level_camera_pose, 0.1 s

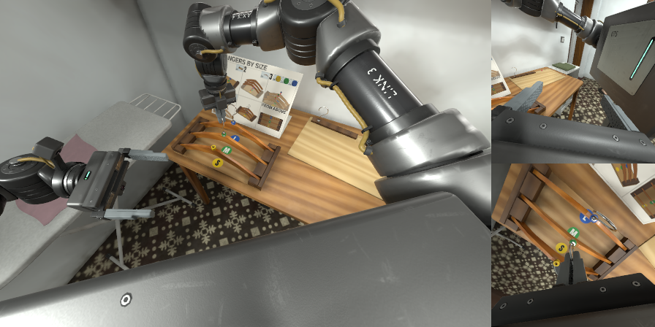R -91 432 475, 0 100 0, 91 0 41, 3. L -183 299 144, 99 12 2, 1 6 -100, 110. Base. Camera 645, 0 84 54, 100 0 0
R477608369500600500591500541003 L454575286599512502501506400110 B500500500

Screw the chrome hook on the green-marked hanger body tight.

R477608369500600500600500493000
